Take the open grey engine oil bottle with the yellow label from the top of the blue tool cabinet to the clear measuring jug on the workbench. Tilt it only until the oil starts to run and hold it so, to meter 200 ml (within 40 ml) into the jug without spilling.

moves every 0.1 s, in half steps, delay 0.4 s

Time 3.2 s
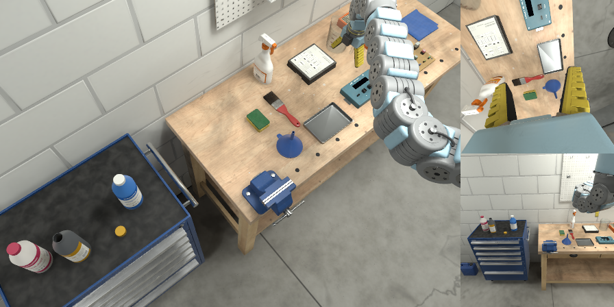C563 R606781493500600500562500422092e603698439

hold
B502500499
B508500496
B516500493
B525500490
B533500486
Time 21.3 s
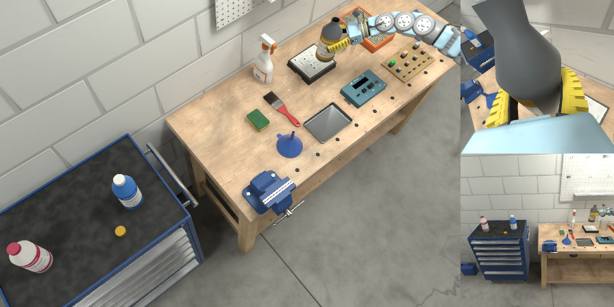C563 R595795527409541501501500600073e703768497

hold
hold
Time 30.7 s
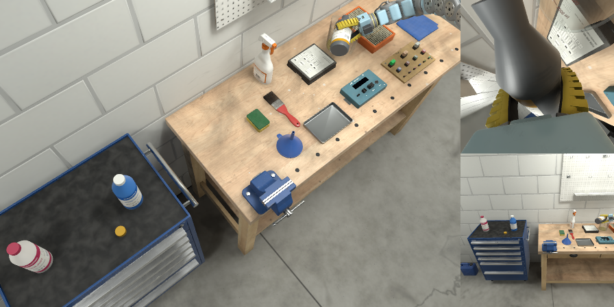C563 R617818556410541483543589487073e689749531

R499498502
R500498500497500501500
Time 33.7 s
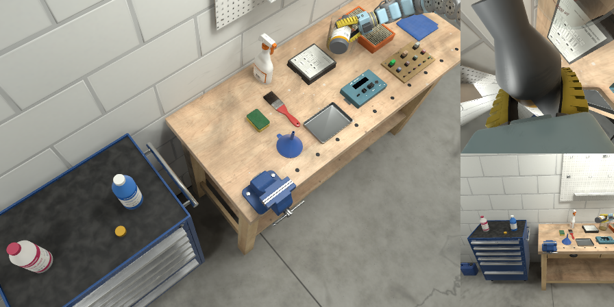C563 R616817556410541483544588480073e689748532

hold
hold
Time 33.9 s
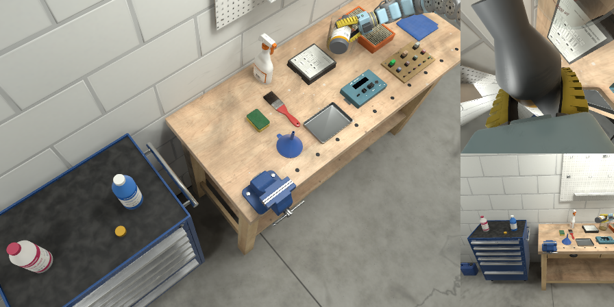C563 R616817556410541483544588480073e689748532

hold
hold
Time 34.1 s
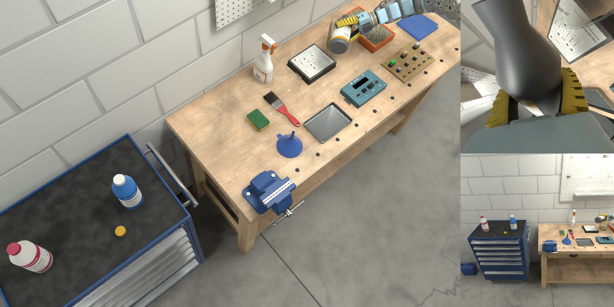C563 R617817556410541483544588480073e689748532

hold
hold
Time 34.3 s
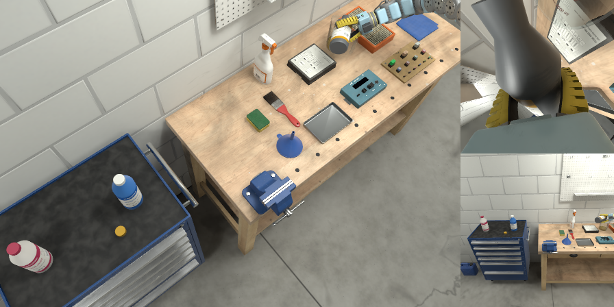C563 R616817556410541483544588480073e689748532

hold
R500500500
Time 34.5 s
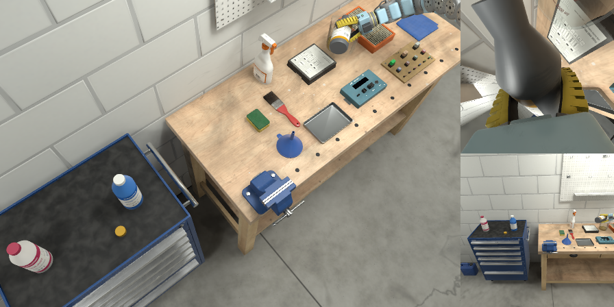C563 R616817556410541483544588480073e689748532

R503504497508496501500
R506510496518492504500
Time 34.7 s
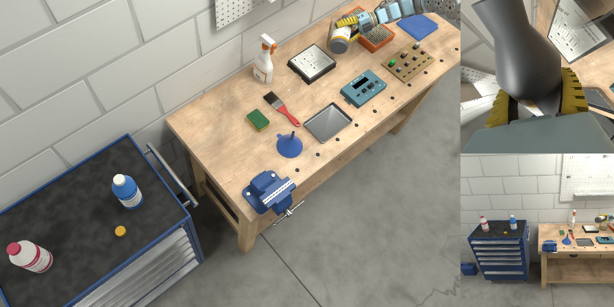C563 R617817556410541483544588480073e689748532

R509510495522490505500
R511510496524490506500e507508494
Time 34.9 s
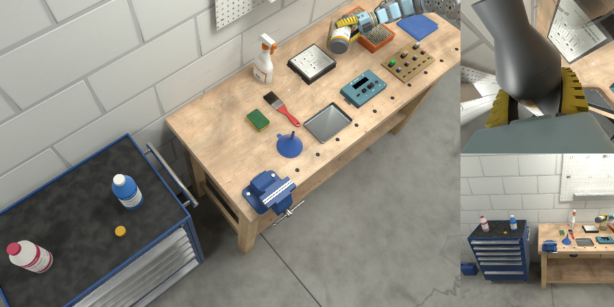C563 R616817556410541483544588480073e689748532

R510508498528488506500
R512508497531486505500
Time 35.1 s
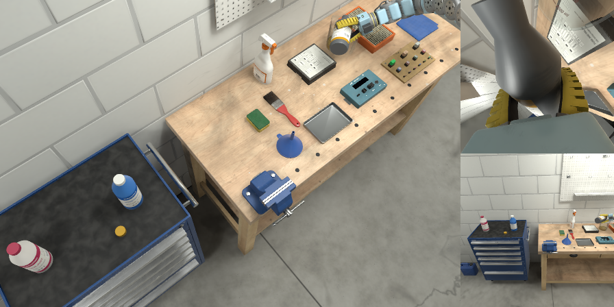C563 R617818556410541483543589485073e689749531

R513506499533484505500
R514504502534484508500
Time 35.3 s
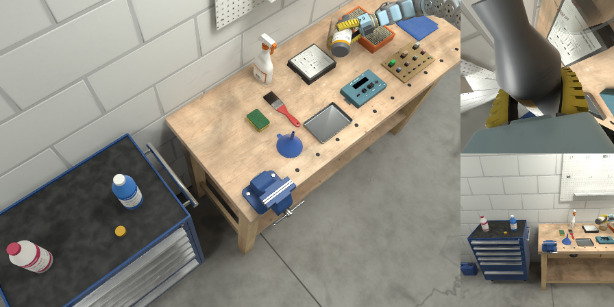C563 R618820555410540483542591497073e690751530

R514500504534484508500
R511494505534484508500
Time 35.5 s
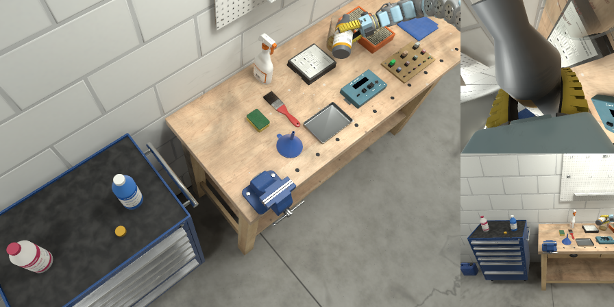C563 R619820555410541483540591507073e690751530

R508488508534486508500e506508485
R509490504532486507500e507508488
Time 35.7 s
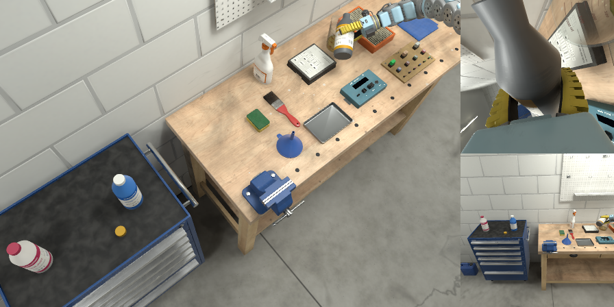C563 R621821555411541483537590525073e691754527

R497492497534486508500e499508478
R487494485534486506500
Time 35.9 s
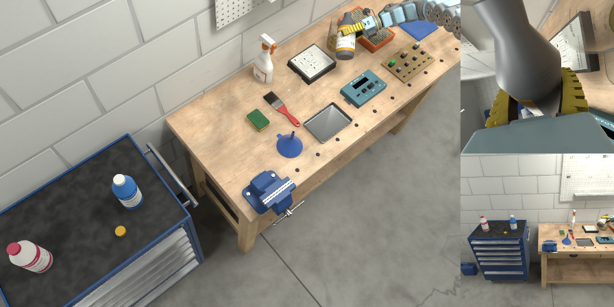C563 R622820556411541483532586539073e692756526

R473496471534488506500
R469498465534488506500
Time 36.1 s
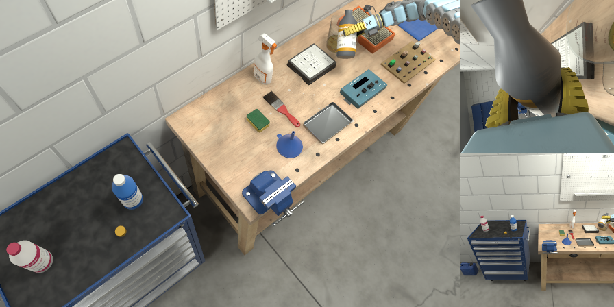C563 R623820556410541483529583548073e692756525

R463500455535488504500e451482457
R456496450535488504500e441466461
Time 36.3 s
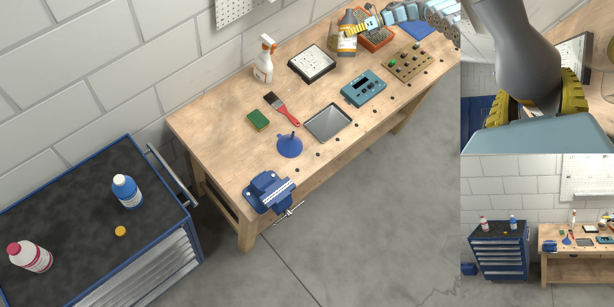C563 R622819555410542484523574563073e691757521

R447496442533486505500e442470462
R450500439533486504500
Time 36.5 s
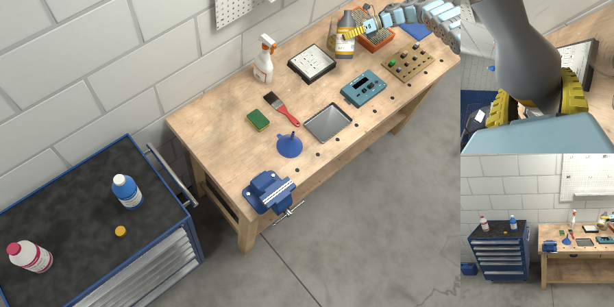C563 R619819551410542486519565574073e688758516

R446500439535486504500e446480453
R445502437535488504500e445474461
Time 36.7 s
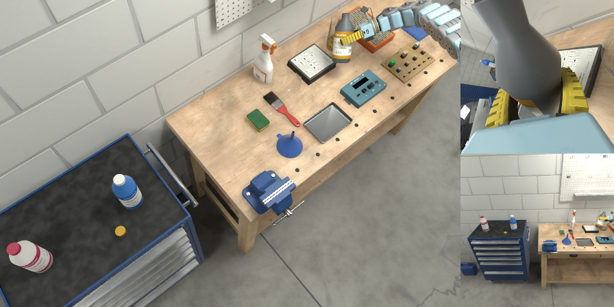C563 R614818546410542488514554583073e681754511

R447502437534488506500e450470469
R447504436533486504500
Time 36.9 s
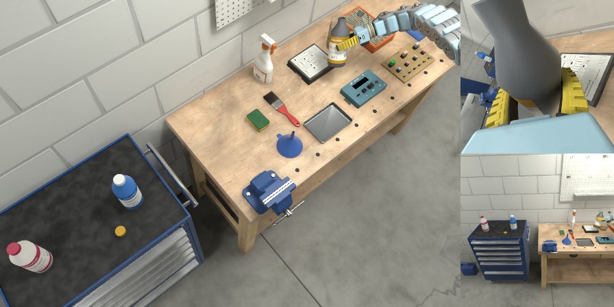C563 R609819539410542488508543590073e675752506

R449506441533486504500e459480478
R452514440533486504500e461492474
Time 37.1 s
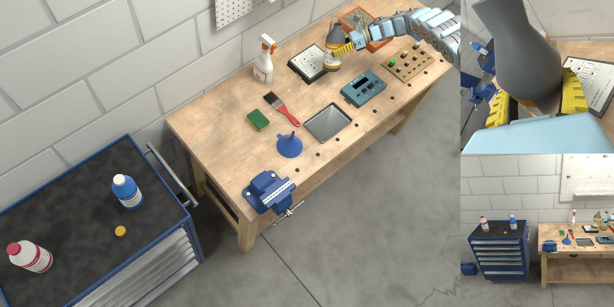C563 R604819534410542489505534594073e672751504

R446516439523490503500e457510453
R442532429511496500500e452524444
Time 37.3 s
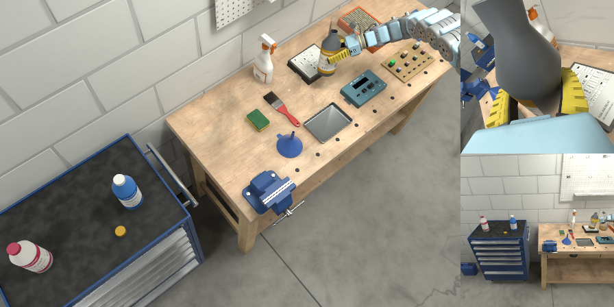C563 R597819526409541491498518598073e664747498

R448544440e458540447
R458554451e468560449
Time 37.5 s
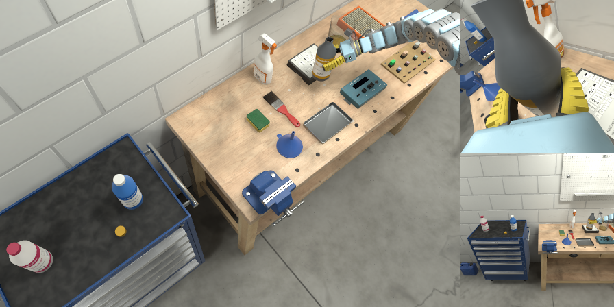C563 R593821521409541493495508600073e662746497

R474562465e484566462
R486560481e498562480
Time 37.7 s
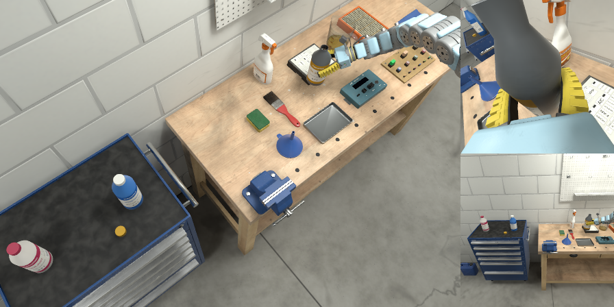C563 R585824512409541492491500600073e655749489

R494552493e507556490
R499544497e511550494
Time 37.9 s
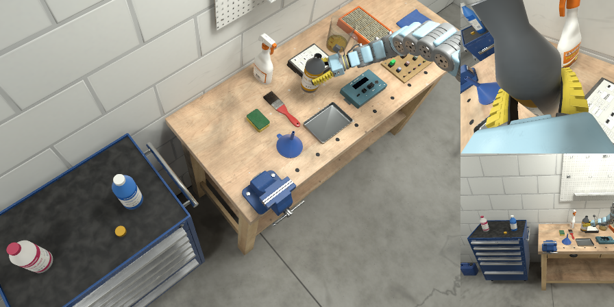C563 R581828507409541492491500600073e652751486

R499532502e514540497
R504524502e512530498
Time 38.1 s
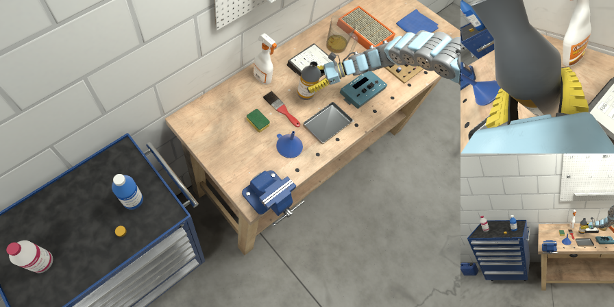C563 R578837504409541492491500600073e651762481

R501512503e506514501
R500506500
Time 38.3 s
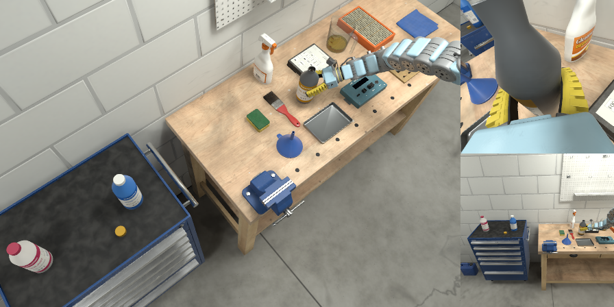C563 R577842503409541492491500600073e652768480

hold
hold
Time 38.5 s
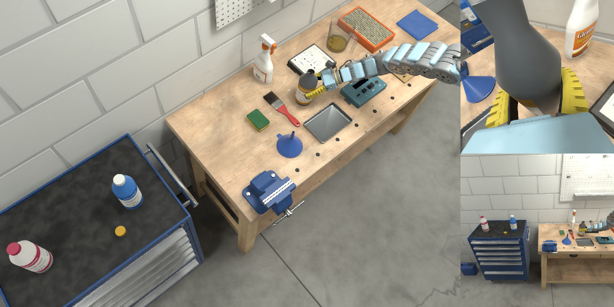C563 R578845503409541493492500600073e654772480

R501506498501500498515
hold
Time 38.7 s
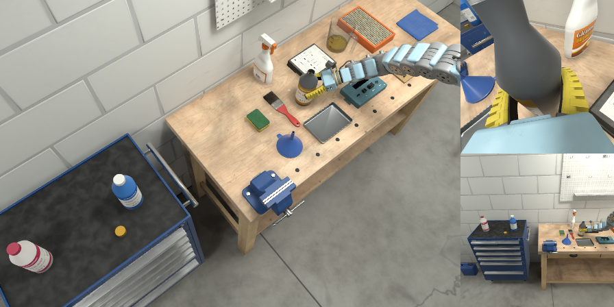C563 R577845503409541493492500600073e654772480

hold
hold
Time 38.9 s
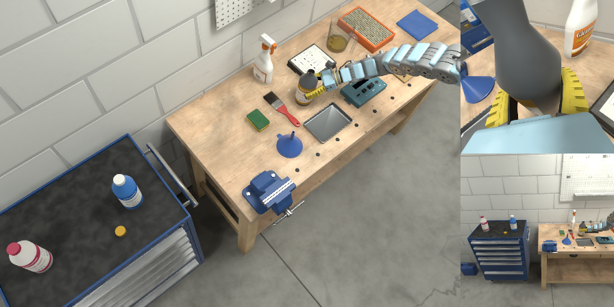C563 R577845503409541493492500600073e654772480

R502500501
Re508512491
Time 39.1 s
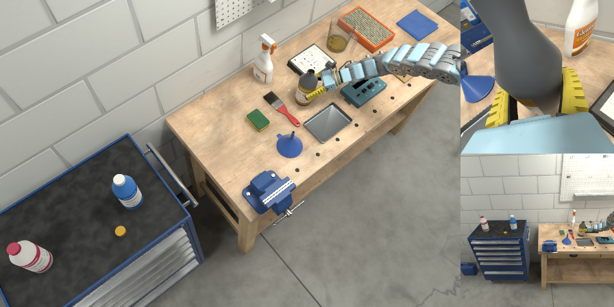C563 R577846503409541493492500600092e653772480

Re513518484
Re513518484
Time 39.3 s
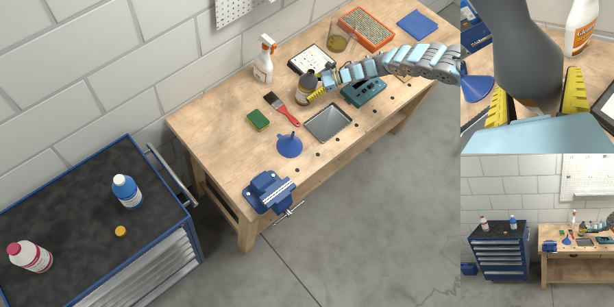C563 R577846503409541493492500600092e653772480

Re513516486
Re516516489
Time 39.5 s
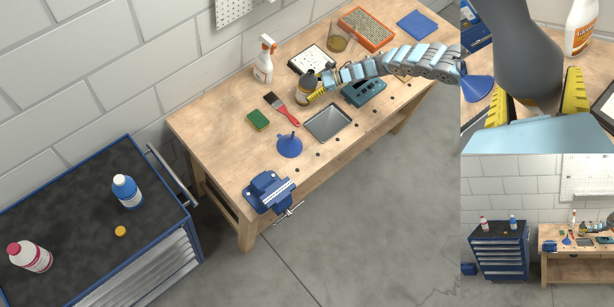C563 R577846503409541493492500600092e654773479

R501500503500500500500e518518493
Re520520494
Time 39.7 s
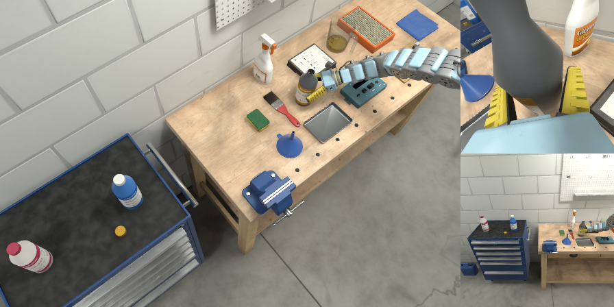C563 R578846503409542492492500600092e656775477

Re520520494
Re522520494
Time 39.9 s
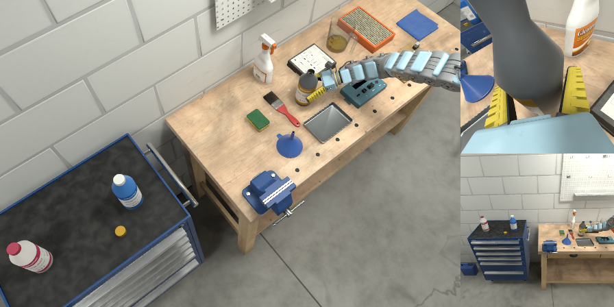C563 R577846503409542492491500600092e656775476

Re525520498
Re526520500
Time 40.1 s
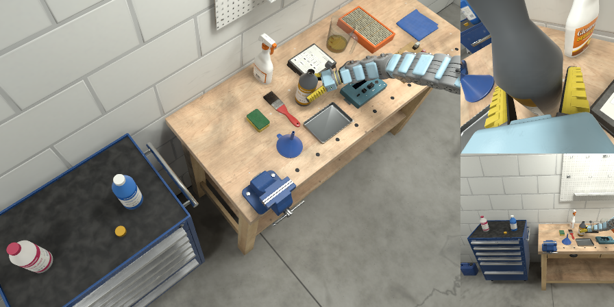C563 R578846503409542492491500600092e659777476

Re527520503
Re526518505
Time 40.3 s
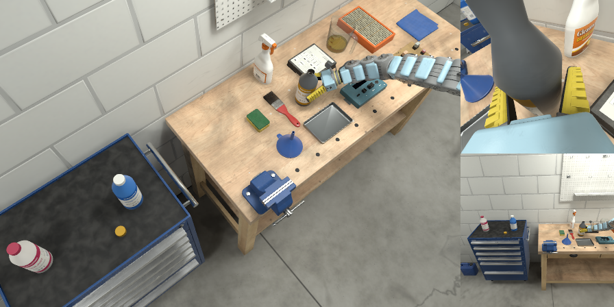C563 R578846504410542492491500600092e662780475

R500500500e525518507
Re524516506
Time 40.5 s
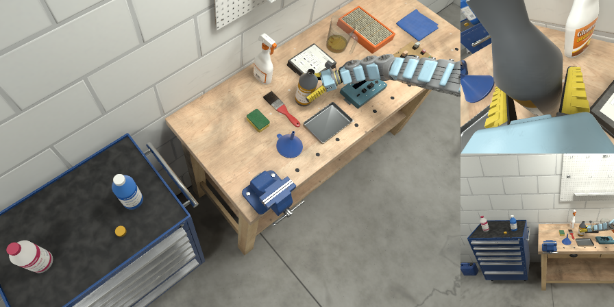C563 R578846503410542492491500600092e665782475

Re521514507
hold
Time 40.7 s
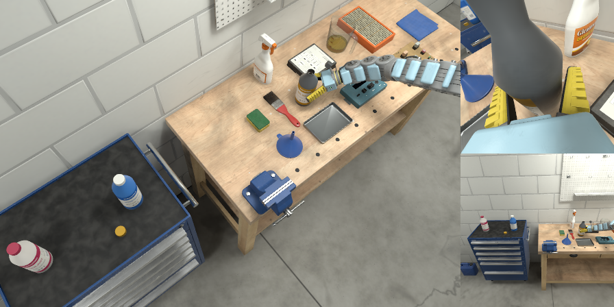C563 R577845503409542492492500600092e667784475

Re513510506
hold
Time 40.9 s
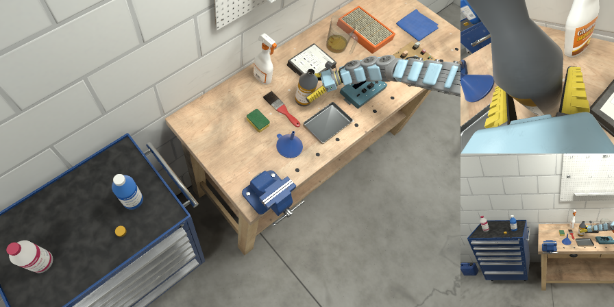C563 R577846503409542492491500600092e670786476

Re512512507
R509494500
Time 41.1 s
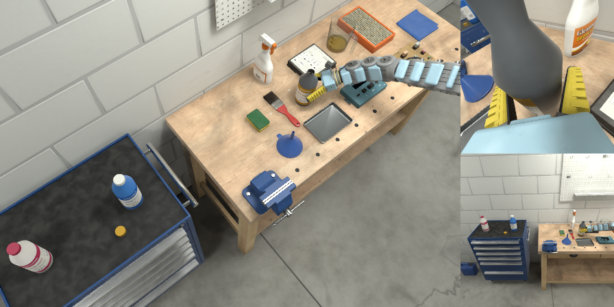C563 R577846503409542492492500600092e671787476

R525488502
R541484505
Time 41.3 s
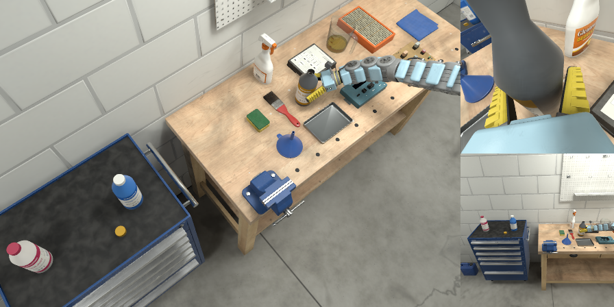C563 R578846503409542493492500600092e673788477

R548470506
R556464507
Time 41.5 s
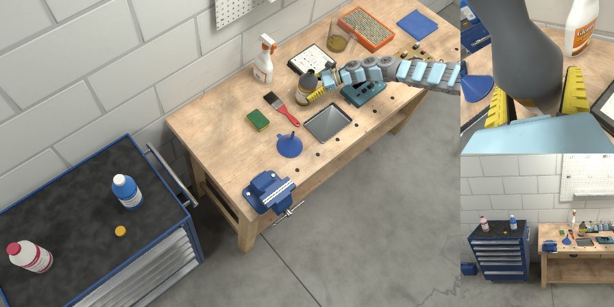C563 R578845503409541492491500600092e675789477

R557458505
R552454505
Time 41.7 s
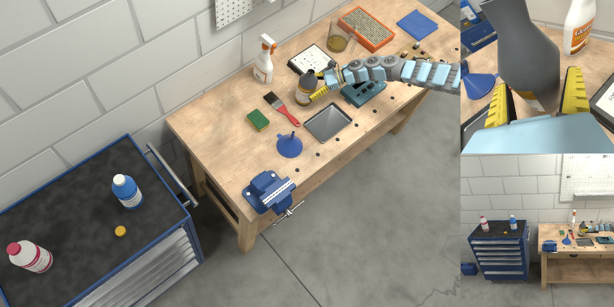C563 R582843504410542493492500600092e682789478

R549456504
R538458503
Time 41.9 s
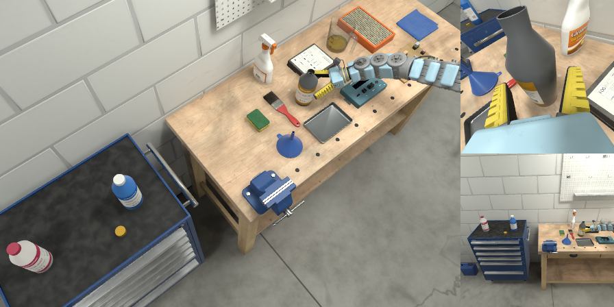C563 R588839504410542493492500600092e691789481

R530460506
R520472504
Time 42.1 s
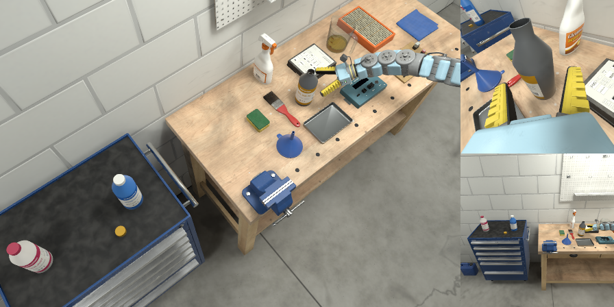C563 R593835505410542493492499600092e695788482

R507486503
hold
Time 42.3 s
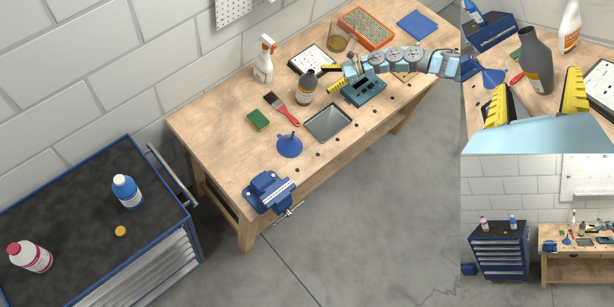C563 R599830505410542493492500600092e706783486

hold
hold
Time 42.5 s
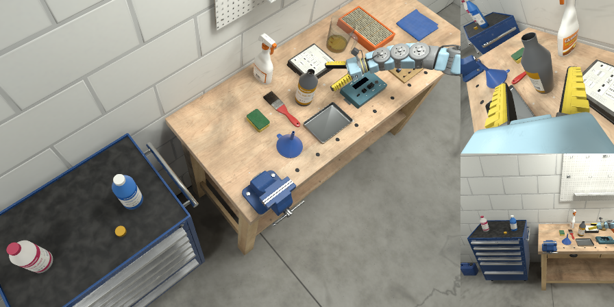C563 R601827505410542493492500600092e709781487

hold
hold
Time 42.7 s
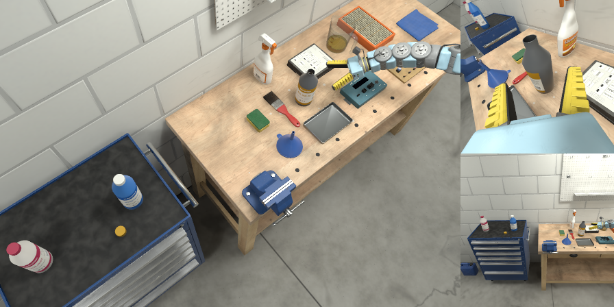C563 R601826505410542492492500600092e709781487

hold
hold
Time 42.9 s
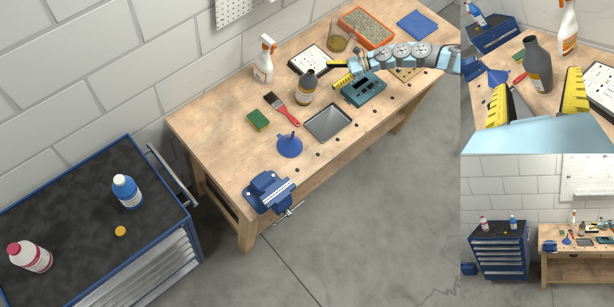C563 R601826505409542492492500600092e709781487

hold
hold
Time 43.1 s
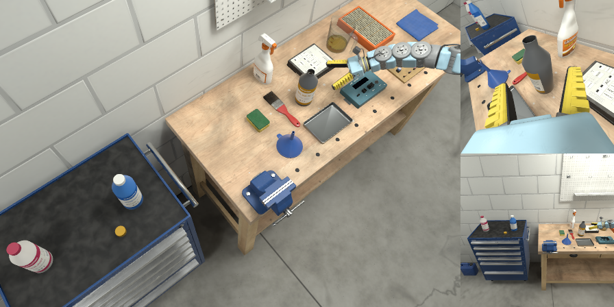C563 R601826505409542492492500600092e709781487

hold
hold
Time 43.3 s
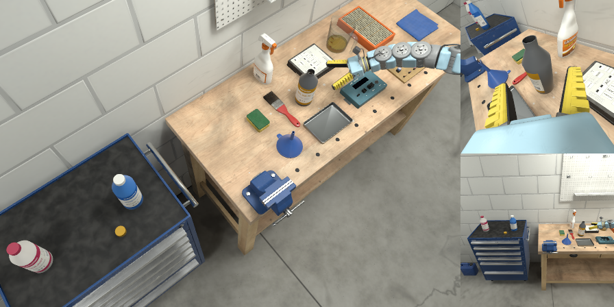C563 R601826505409542492492500600092e709781487

hold
hold
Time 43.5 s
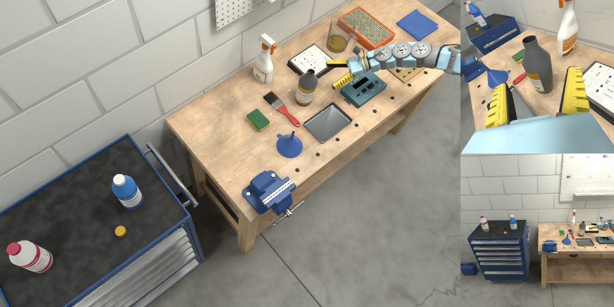C563 R601826505409542492492500600092e709781487

hold
hold
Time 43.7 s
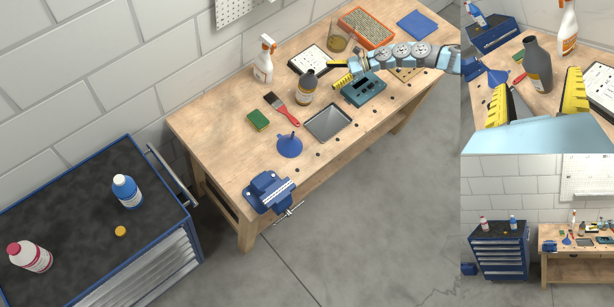C563 R601826505409542492492500600092e709781487

hold
hold
